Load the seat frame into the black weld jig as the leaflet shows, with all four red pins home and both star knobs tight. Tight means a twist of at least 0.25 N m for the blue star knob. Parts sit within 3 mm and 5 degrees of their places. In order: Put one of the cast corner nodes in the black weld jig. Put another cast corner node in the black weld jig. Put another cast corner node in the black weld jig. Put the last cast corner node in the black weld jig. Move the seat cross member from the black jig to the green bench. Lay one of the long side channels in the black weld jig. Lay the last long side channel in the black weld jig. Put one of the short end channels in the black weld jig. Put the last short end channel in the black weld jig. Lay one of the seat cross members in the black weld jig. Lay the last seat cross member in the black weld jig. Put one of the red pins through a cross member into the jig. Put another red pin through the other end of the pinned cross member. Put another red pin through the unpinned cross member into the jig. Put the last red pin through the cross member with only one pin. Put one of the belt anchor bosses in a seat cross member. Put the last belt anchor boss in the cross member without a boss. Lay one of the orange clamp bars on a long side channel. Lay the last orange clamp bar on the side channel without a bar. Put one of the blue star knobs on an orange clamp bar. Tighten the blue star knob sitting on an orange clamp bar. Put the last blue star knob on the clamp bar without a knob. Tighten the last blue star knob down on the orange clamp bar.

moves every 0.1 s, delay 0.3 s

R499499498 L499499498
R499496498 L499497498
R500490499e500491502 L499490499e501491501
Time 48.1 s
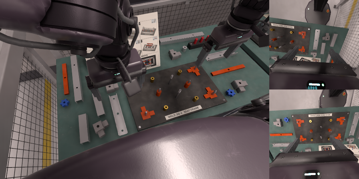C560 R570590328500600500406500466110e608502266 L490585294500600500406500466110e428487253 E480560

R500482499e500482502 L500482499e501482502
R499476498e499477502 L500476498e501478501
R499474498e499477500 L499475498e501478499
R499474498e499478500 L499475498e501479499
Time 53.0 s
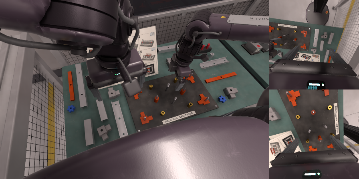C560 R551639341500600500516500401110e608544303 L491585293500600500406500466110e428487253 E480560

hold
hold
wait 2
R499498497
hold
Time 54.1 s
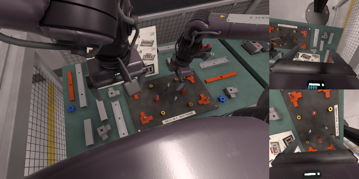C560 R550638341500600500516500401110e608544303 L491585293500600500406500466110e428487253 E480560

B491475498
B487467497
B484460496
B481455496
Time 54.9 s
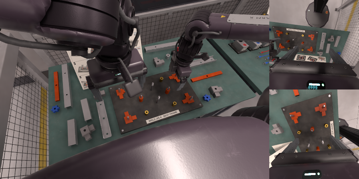C560 R551638341500600500516500401110e608544303 L491585293500600500406500466110e429487253 E480560

B481452495
B482456496
B484461497
B487468497
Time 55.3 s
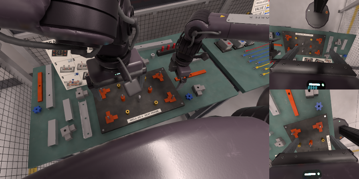C560 R550638341500600500516500401110e604544303 L490585293500600500406500466110e425487253 E480560

B491476498
B494485499
B497493500
hold
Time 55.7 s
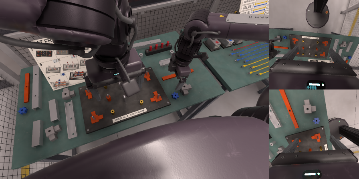C560 R549638341500600500516500401110e606543304 L489585293500600500406500466110e426487253 E480560

hold
hold
hold
hold
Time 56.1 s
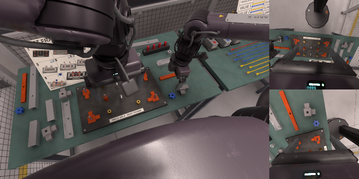C560 R550638341500600500516500401110e608543303 L490585293500600500406500466110e428487253 E480560

hold
hold
hold
L491506497500497500483
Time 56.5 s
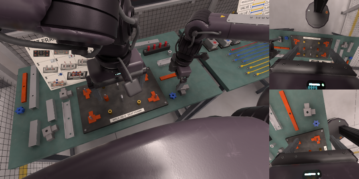C560 R550638341500600500516500401110e608544303 L491585293500600500406500466110e428487253 E480560

L483513496500493500500
L475520496500488500500
L468525495500483500500
L462530494500477500500
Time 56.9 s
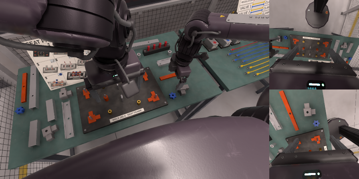C560 R550638341500600500516500401110e608544303 L487588293500600500408500461110e426488254 E480560

L458533494501471500500
L458533494501468500500
L459533494500467500500
L460532494500467500500e475519499
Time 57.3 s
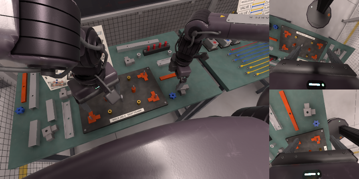C560 R550638341500600500516500401110e608544303 L472601291500600500426500432093e414495255 E480560

L461531494500467500500e474520497
L461531494500466500500e466533497
L460532494500466501500e460544495
L458533495501467501500e462547489
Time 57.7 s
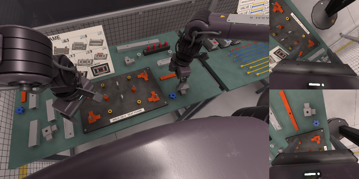C560 R551638341500600500516500401110e608544303 L454615290501600500469500405093e401504254 E480560

L458533495501468500500e465547482
L458533494500470500500e467550476
L458534493500473501500e473546474
L458534494500479501500e480539473
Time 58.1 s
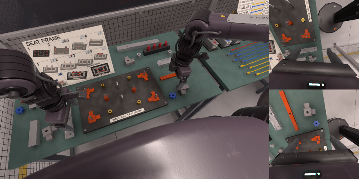C560 R551638341500600500516500401110e609544303 L437630288501600500519500402093e385524248 E480560

L458534495501485500500e485534471
L458534495501492500500e489527473
L458533495e493524478
L458533495e495520483
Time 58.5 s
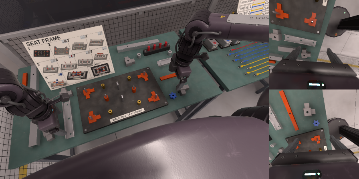C560 R551638341500600500516500401110e609544303 L418645286501600500551500414093e375542236 E480560

Re498500502 L459533494500500501500e498515489
L463530495e500513494
L469525496e500514495
L477518497
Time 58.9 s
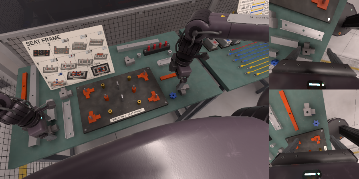C560 R551638341500600500516500401110e609543303 L400660284500600500552500415093e373550227 E480560

L485512498
L492506498
hold
hold
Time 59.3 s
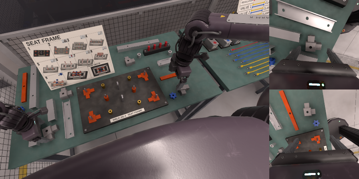C560 R551638341500600500516500401110e609543303 L389669283500600500552500415093e373555225 E480560

hold
hold
hold
L501498499
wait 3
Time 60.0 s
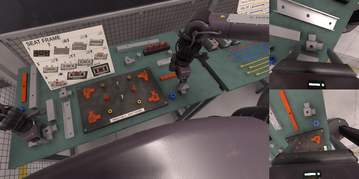C560 R551638341500600500516500401110e609543303 L388670282500600500552500415093e373555225 E480560

L501506499
L502514499
L502520499
L502523499
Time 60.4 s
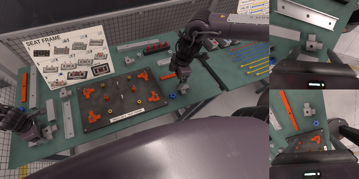C560 R551638341500600500516500401110e609543303 L388672282500600500553500415093e372555226 E480560

L501520499
L500514499
L500507499
hold
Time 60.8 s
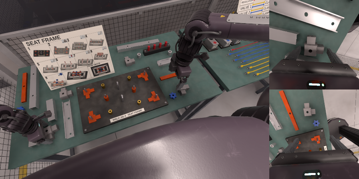C560 R551638341500600500516500401110e609543303 L389680282500600500553500415093e374559230 E480560

hold
L501499499500500500460
L500499499500500500460
L500499499500500500460
hold
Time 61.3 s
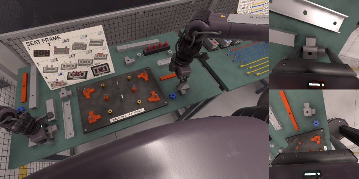C560 R551638341500600500516500401110e609543303 L389682282500600500552500415093e374560231 E480560

hold
L501499499500500500460
L501499499500500500490
L501499499500500500490
L500498499500500500490
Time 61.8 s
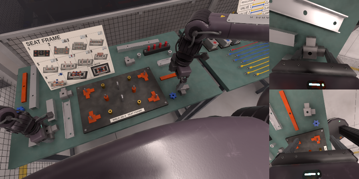C560 R551638341500600500516500401110e609543303 L389682282500600500553500415069e374560231 E480560

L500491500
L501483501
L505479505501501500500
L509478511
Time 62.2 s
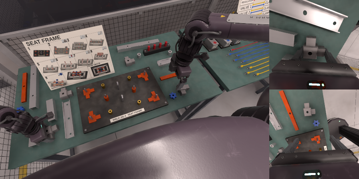C560 R551638341500600500516500401110e609543303 L389681282500600500552500415068e374559230 E480560

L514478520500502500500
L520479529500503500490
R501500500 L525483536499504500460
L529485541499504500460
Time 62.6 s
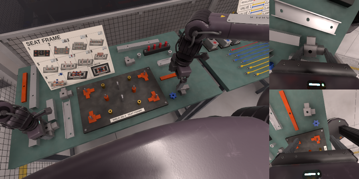C560 R551638341500600500516500401110e609543303 L394670290500600501550500414070e374557231 E480560

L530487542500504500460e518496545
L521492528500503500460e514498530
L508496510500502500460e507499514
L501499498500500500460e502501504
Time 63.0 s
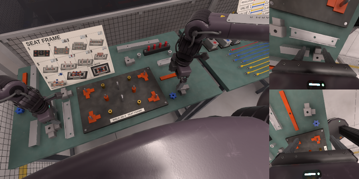C560 R551638341500600500516500401110e609543303 L404665305500600500546500411060e379555247 E480560

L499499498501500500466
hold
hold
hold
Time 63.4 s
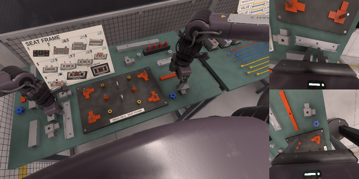C560 R551638341500600500516500401110e609543303 L406664308500600500544500410012e380555250 E480560

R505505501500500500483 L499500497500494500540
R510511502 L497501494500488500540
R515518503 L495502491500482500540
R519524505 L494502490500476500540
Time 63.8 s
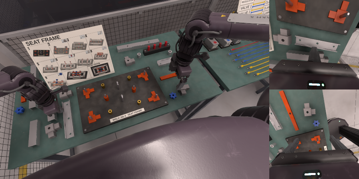C560 R552640342500600500516500401110e609544302 L406664307500600500550500413000e380555250 E480560

R523529507 L493502489500472500540
R526532508e503514499 L493503488500469500540
R527534508e501516499 L493504487500468500540
R526533508 L492504486500467500540e496505488
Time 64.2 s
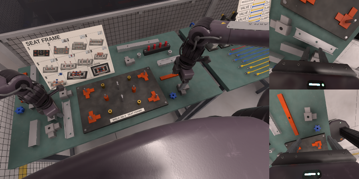C560 R560649344500600500516500401093e610547301 L404665304500600500574500433045e378557245 E480560

R522527507e497508504 L492503487500467500536e497502490
R518522505 L492503488500468500500
R514517503 L492504487500468500500
R509511503 L492503487500468500500
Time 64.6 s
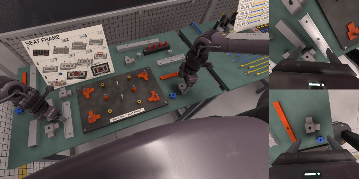C560 R571664348500600500516500401093e610552301 L400667299500600500597500477103e376559239 E480560

R505505501 L494504488500472500500
L494503490500476500500
L495502492500482500500
L497501494500488501500
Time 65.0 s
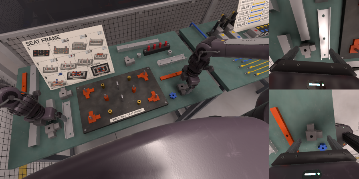C560 R575669350500600500516500401093e610554302 L397668294500600500597500524110e375561234 E480560

hold
L500499499500499500500
hold
hold
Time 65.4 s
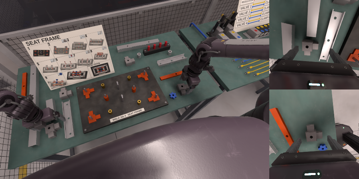C560 R576669350500600500516500401093e610554302 L396669292500600500591500542110e374562232 E480560

hold
hold
L500500498
L499500498
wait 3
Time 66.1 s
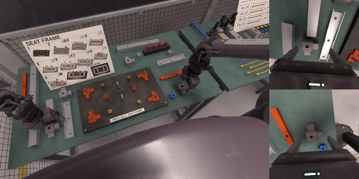C560 R575669350500600500516500401093e610554302 L396669292500600500591500542110e374562231 E480560

L500506498500499500500
L501513498
L501520499
L500523499
L499520499
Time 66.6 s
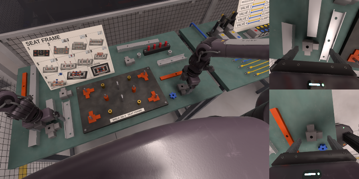C560 R575669350500600500516500401093e610554302 L396672291500600500590500543110e375563232 E480560

L500514499
L500507499
hold
hold
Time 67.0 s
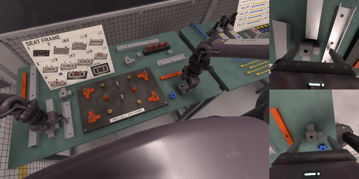C560 R576669350500600500516500401093e610554302 L396680292500600500590500543110e376567235 E480560

L500499499501500500460
L500499499501499500460
L500499499500500500460
hold
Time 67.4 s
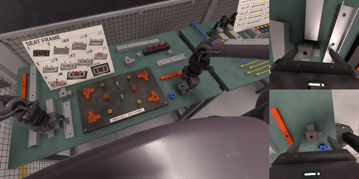C560 R575669350500600500516500401093e610554302 L396681291500600500590500543110e376567235 E480560

hold
L500500499500500500460
L501500499500500500460
L501500499500500500460
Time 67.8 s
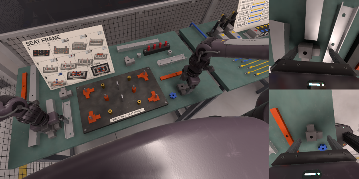C560 R576669350500600500516500401093e610554302 L396681291500600500590500543087e376567235 E480560

L500499499500500500460
L500500499500500500460
L500499499500500500460
hold
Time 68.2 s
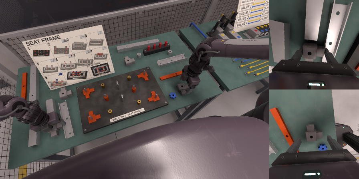C560 R576669350500600500516500401093e610554302 L396681292500600500590500543071e376567235 E480560

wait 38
L500498499
L500491499
L501482500
L503477503e498489501
L506476506
L510476514
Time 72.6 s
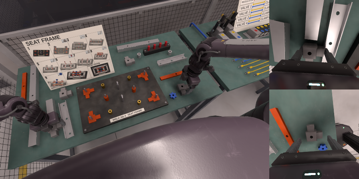C560 R576669350500600500516500401093e610553301 L396678292500600500590500543071e376566234 E480560

L514478521500501499500
L519481529500502499500
L523483534500502500500
L526485539501502500500
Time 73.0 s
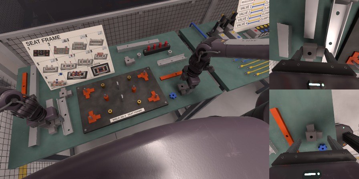C560 R576669350500600500516500401093e610554302 L399669297500600500590500543071e376562238 E480560

L528488541501503500500
L529491542500503500500
L528493542500502500500
L528495542501502500500
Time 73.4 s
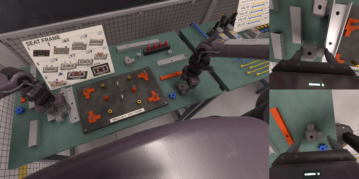C560 R576669350500600500516500401093e610554301 L411663314500600500592500539071e383563253 E480560

L527497541501503500500
L524498536
L520499530501502500500
L514501521
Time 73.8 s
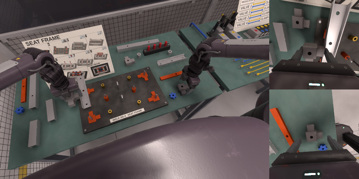C561 R576669349500600500516500401093e610553301 L423661333500600499593500536071e398564270 E480560

L509502513
L504501506
hold
hold
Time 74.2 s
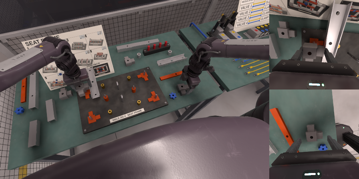C561 R575669349500600500516500401093e610553301 L429662343500600500594500534071e409565278 E480560

hold
hold
hold
hold
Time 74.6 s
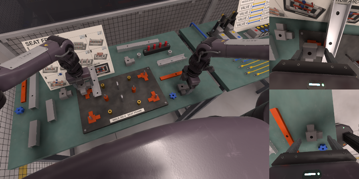C561 R575669349500600500516500401093e610553301 L430663345500600500594500534071e410566279 E480560

L500498497
L501499497
L501501497501501500500
L501502497
L500503498
L499504498
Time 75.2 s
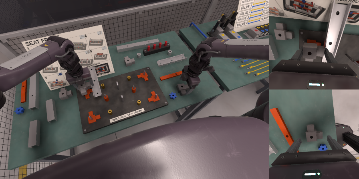C561 R575669349500600500516500401093e610553301 L431663345500600500594500534071e410566278 E480560

L499504498
L499503498
L499503498
L500504498
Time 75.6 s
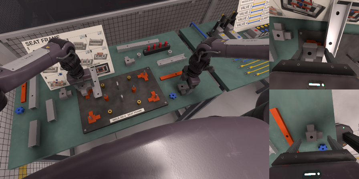C561 R575669349500600500516500401093e610553301 L431666344500600501594500533071e410567278 E480560

L500504498
L500504498
L500503498
L500503498
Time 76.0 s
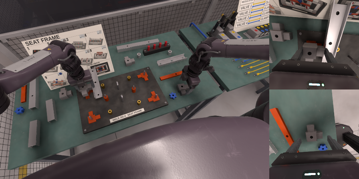C561 R575669349500600500516500401093e610553301 L431668344500600501594500533071e412568279 E480560

L500504497
L500504497
L500503497
L500503497
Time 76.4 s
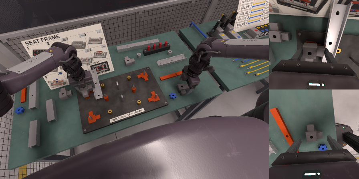C561 R575669349500600500516500401093e610553301 L431670345500600501594500533071e413570279 E480560

L500504497
L500504497
L500504497
L500504497
